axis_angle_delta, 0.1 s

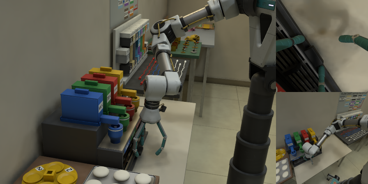R 488 -7 32, 6 -4 -100, -9 99 -4, 85, tips 0 -49 200, 42 24 200, -43 23 199. Base. Camera 765 1079 742, -20 -91 -37, -98 20 3

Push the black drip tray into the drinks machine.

position: -3.8 1.6 1.3; rotation: 0.40 0.92 -0.03 1.0; gripper: 8.6; thumb: 0.0 0.0 0.0; index: 0.0 0.0 0.0; middle: -0.1 0.0 0.0
base: 0.0 0.0 0.0
